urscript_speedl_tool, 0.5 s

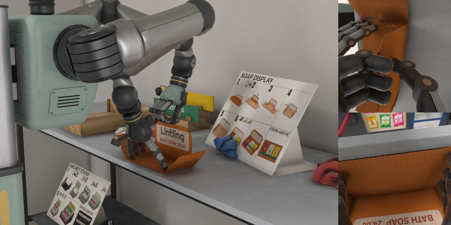R -62 432 1472, 30 91 30, -61 -6 79, 126, tips 0 -77 144, 23 75 146, 0 74 147, -23 74 147. L -12 355 1567, -27 94 -21, 74 34 58, 0, tips 0 0 145, 23 -11 108, 0 -11 108, -23 -11 108. Base. Camera 453, 0 19 98, 100 0 0

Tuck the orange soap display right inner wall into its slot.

speedl(in_tool([0.000, 0.000, 0.000, 0.00, 0.00, 0.00]), a=5) # right
rq_move(16) # right
set_thumb([0.000, 0.004, 0.003]) # right
set_index([0.000, -0.003, 0.001]) # right
set_middle([0.000, 0.000, 0.000]) # right
set_ring([0.000, 0.000, 0.000]) # right
speedl(in_tool([0.001, 0.003, 0.009, 0.00, 0.00, 0.00]), a=5) # left
rq_move(255) # left
set_thumb([0.000, 0.000, 0.000]) # left
set_index([0.000, 0.000, 0.000]) # left
set_middle([0.000, 0.000, 0.000]) # left
set_ring([0.000, 0.000, 0.000]) # left
set_base([0.000, 0.000, 0.000])
